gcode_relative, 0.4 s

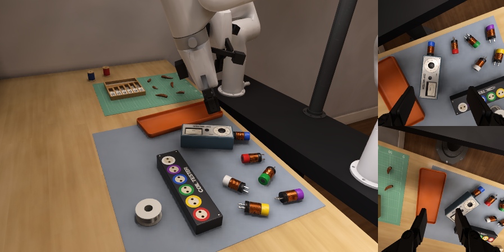R 366 -86 202, 0 0 -100, -20 98 0, 52. L 465 55 163, -29 16 -94, 46 89 0, 89. Camera 847 564 475, -45 -72 -53, -85 52 2

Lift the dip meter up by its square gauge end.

T1 G91 G1 X-6.0 Y23.0 Z-14.3 A0.1 B-0.1 C2.0 S52.0
T2 G91 G1 X13.5 Y-42.1 Z-47.1 A1.5 B2.7 C-4.4 S89.0
